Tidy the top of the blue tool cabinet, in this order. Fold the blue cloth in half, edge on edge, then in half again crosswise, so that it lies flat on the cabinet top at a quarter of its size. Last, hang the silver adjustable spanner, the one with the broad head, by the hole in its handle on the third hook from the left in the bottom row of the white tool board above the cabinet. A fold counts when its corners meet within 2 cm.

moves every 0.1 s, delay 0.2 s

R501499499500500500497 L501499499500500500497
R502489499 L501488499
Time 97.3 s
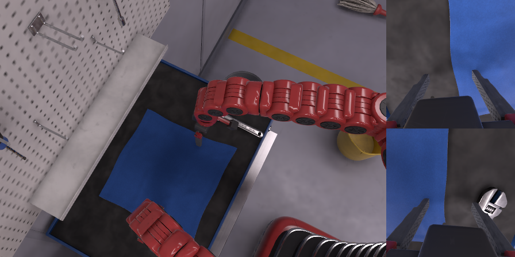C571 R508824356500600500546500589080e553735347 L469824281500600500546500589080e502734249

R502473499500500500493 L501472500500500500493
R502455500 L501455499
R501444500500500500497 L501443499500500500497
R501444499 L502445498
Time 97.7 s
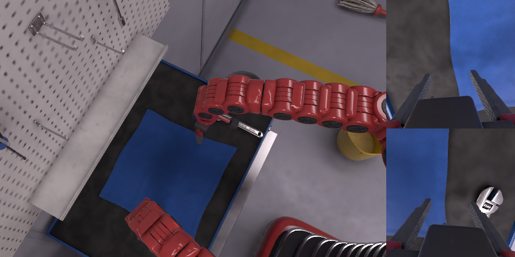C571 R508818356500600500546500589073e554733347 L469818281500600500546500589073e503732249

R500453500500500500493 L501453500500500500493
R496471500501499501500 L499472504501502501500
R492489500502498503500 L495488509502502504500
R487498502503499506493 L491499509503501506493
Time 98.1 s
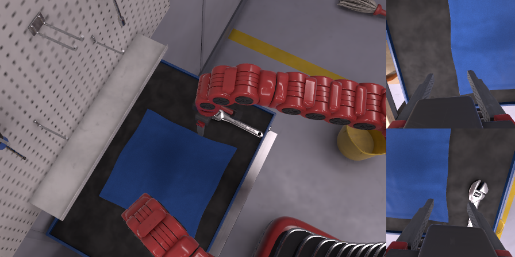C571 R508800356499600501546500589063e557725348 L469800281499600500546501589063e504724246

R484501503503499509500 L489502509504499508500
R487503504503500509500 L490503506505498508500
R489506505504501509500 L490505506505498509500
R488506506505501509500e490572452 L490506506505498509500e537580538
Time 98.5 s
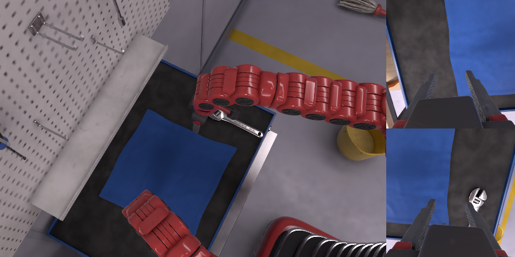C571 R503800357492600504544500590056e557724347 L465800284492600503547501588056e505723246

R488507506505501510493e488562447 L489506507506498510493e541570543
R481514509507501515500e489554443 L483515509508497515500e546562547
R472530514510502521493e493561442 L474533511511494521493e551569546
R459537517514501527500e496568448 L464544518514494528500e550578542
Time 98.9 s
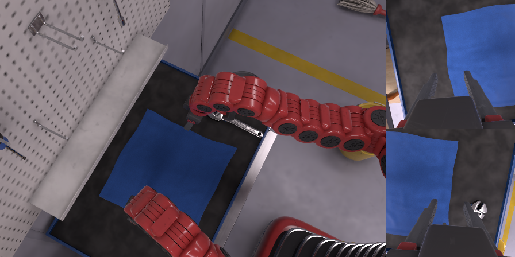C571 R496798359481598508543501590049e556739340 L460797290482598510549500587049e510737251

R450534520517500530493e500568460 L457543524514495532493e543579530
R448528520517500530500e505561476 L455535526513496533500e530568514
R450524519517500529493 L458526528512498531493e518554502
R456522514514499524500 L464522525511498526500e507543496
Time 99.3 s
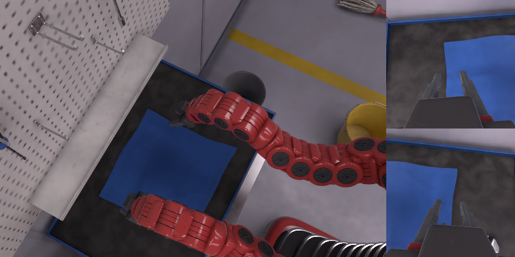C571 R481810364452585521543502590035e554760324 L447810298454585524544499590035e524760264

R465520511510499519500 L473521521509499519500
R475518509506499513500 L480519516506500512500
R484517507 L487519510
R490515505 L490516504502500503500
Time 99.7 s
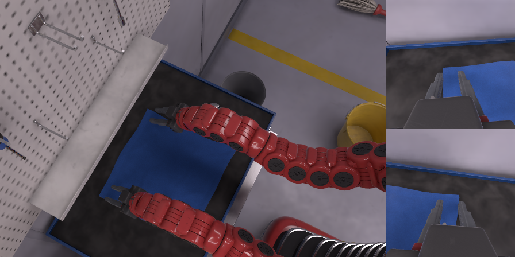C571 R465819370433567532542500591028e556774324 L434819307432567531542500591028e527775263

R494513503 L494513503
R497509502 L496508501
L499504501
hold
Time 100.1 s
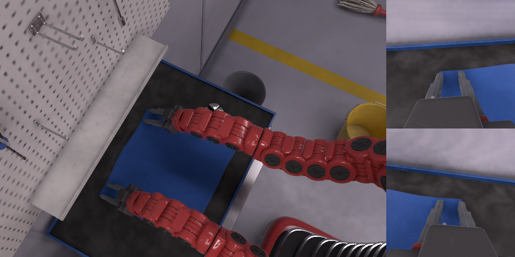C571 R461825371430563533542500591028e555777328 L430825309430563532542500591028e523778261

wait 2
R500503500
R500503500500500499490 L501503500500500500490
R500502499500500499490 L501503500500500500490
R500502498500500499490 L502503501500500499490
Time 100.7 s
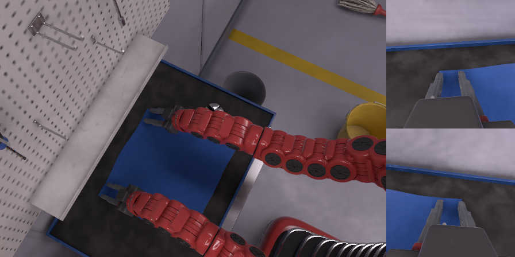C571 R461825371429562533542500591028e555777329 L430825309429563533542500591028e522778261

R500503498500500499491 L502502501499500499491
R499503497500500500491 L502503501499500499492
R500502498500500500495 L502503501499500499495
R500502498 L502503501
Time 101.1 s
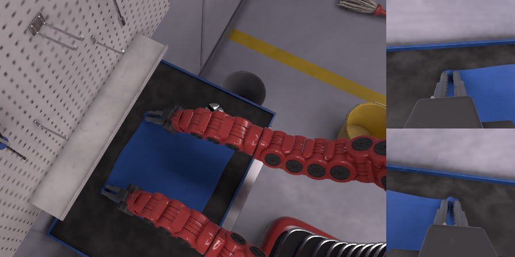C571 R461825371429562533542500591010e555777329 L431825310429562533542500591009e522778261

R499502497 L502503501
R499503497 L502503502
R499503496 L502503502
R499503497499500499490 L502503502500500499490
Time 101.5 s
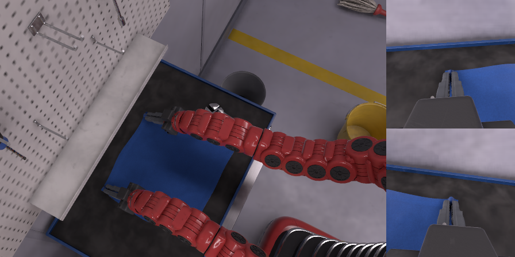C571 R460825370429562533542500591004e555777328 L431825310429562533542500591003e522778262

R499502497
hold
R500503498
R500503498500500499500
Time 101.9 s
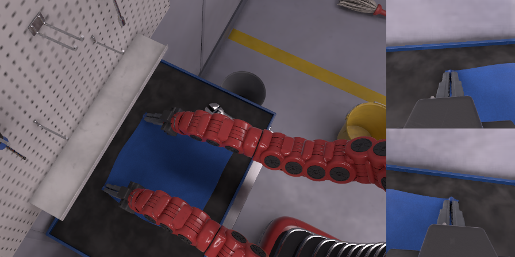C571 R460825370429562533542500591003e555777328 L431825311429562533542500591003e522778262

hold
hold
hold
hold
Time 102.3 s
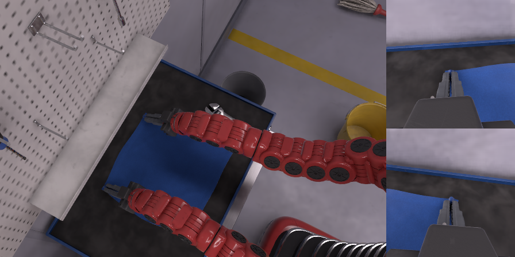C571 R460825369429562533542500591003e554777327 L431825311429562533542500591003e522778262

hold
Le499504502
hold
R505497497 L506497498
R512488494 L513488495
R520477490 L521477490
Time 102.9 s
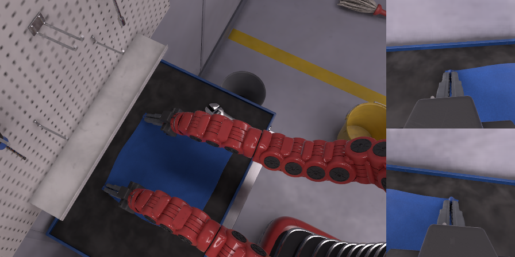C571 R460825369429562533542500591003e554777327 L431825311429562533542500591003e522779263

R528467487500500499500 L526467485
R533461486 L531463483e532501510
R536463486500501499500 L533464481499499500500
R538468484 L537468482
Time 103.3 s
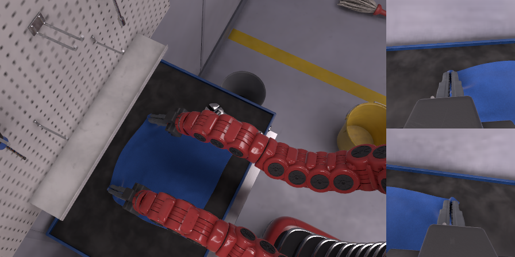C571 R465819366429563532541500591003e558778319 L437819309430563534543499590003e531780264

R540471484 L538469480
R543474482e512494463 L541473478499499500500
R547477481501501500500e515498465 L543476476500499501500
R547485480501500501500 L544486475
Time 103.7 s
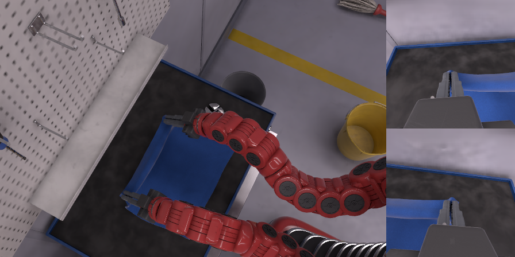C571 R479807361429563532541501591003e562774304 L450807302430563534543499590003e544780268

R543498482501500501500 L541499477500499502500e536516489
R538511484502501501500 L537511480500499502500e535523483
R534522486502501501500 L533521482500499503500e534528477
R532525486502501502500 L530525484e535525477
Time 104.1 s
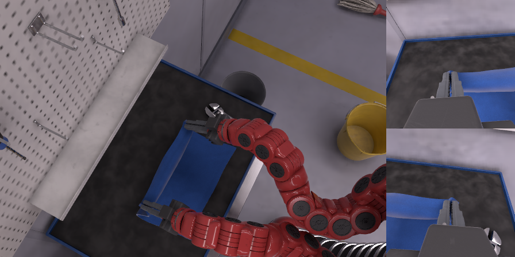C571 R495801354428561532541501591003e569774292 L465801294429562534543499590003e558781267

R531526488e533524484 L529526484500499503500e536523478
R530525488501501502500e534528487 L528526486501500502500e536518481
R528525488 L527525487501500503500
R524523489501500502500 L524524488
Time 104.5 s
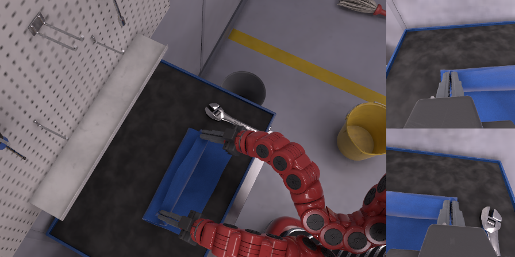C571 R506810349427559533542501591003e579781284 L476810288427560534542500591003e571790259

R520519492 L520519489500499502500
R515514494 L514514492
R509508496 L508507495
hold
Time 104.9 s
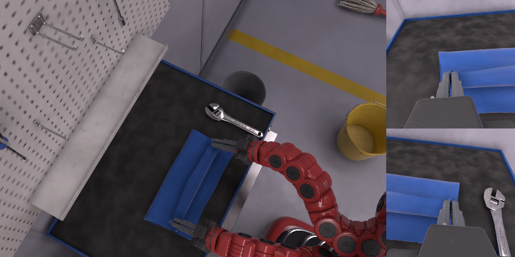C571 R516819345425557534541501591003e592789279 L486819284426557535543500590003e584796252

hold
L500499499
hold
R501498500501501501511 L500499499500500500511
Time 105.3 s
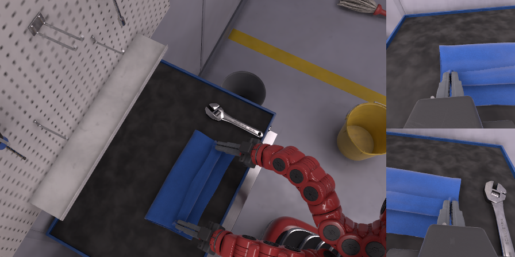C571 R517821344425557534541501591003e593790279 L487821283426557535542500591003e585796252

R501498501 L500498498
R501497501500500500521 L500498498500500500525
R501497501500500500500 L500497498
R502496502 L499496498
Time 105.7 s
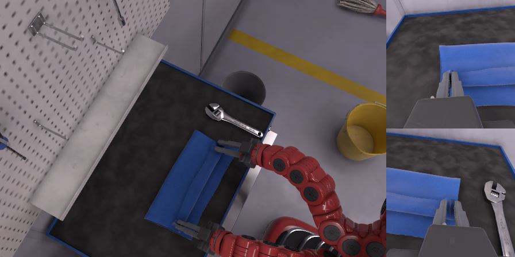C571 R517820345425557534542500591014e593790278 L487821283426557535542500591003e585796252

R498494503 L493494506
R492491505 L487491517
R487497506 L484497520
R487506507 L486505515
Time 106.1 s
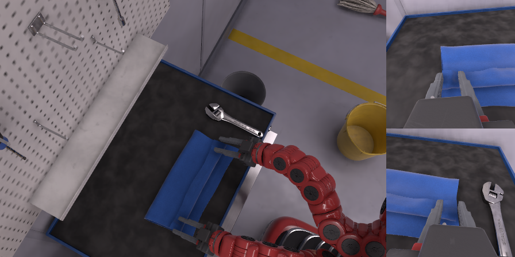C571 R517819345425557535542500591028e592790279 L486820283426557535542500591028e584796252

R495511503 L495511505500500500500
R505509497 L505508498
R516503491 L516504492
R523499488 L523500488
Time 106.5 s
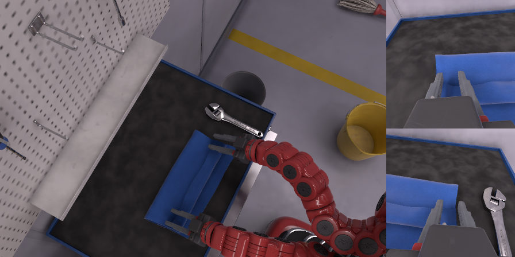C571 R513821348425557534542500591028e590790281 L480821289425557534542500591028e580796256

R522496488 L523497488
R518495491 L518494490
R514494494e520510501 L514494493
R512494493e530523515 L512494493
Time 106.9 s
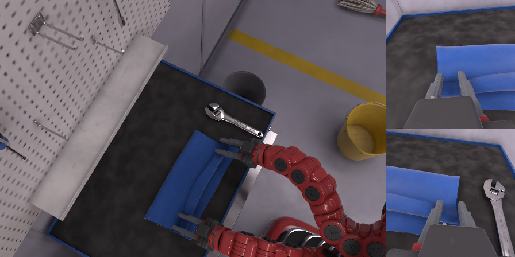C571 R519821344425557534542500591028e595791278 L487821285425557535542500591028e585796252

R509495494e529524519 L509495495
R505496495e517514513
hold
hold
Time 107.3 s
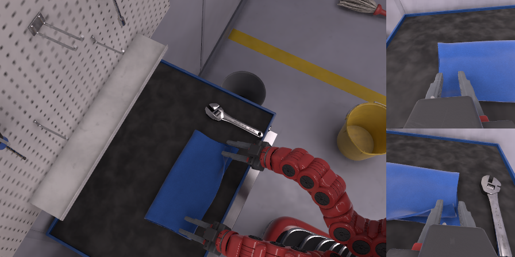C571 R524820342425557534542500591028e604796281 L491820283426557535542500591028e589795250

hold
hold
hold
hold
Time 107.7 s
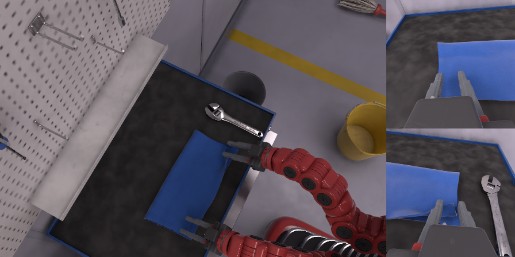C571 R524819342425557534542500591028e605798282 L492819283426557535542500591028e589795250

L502498499
hold
L502498499
hold
hold
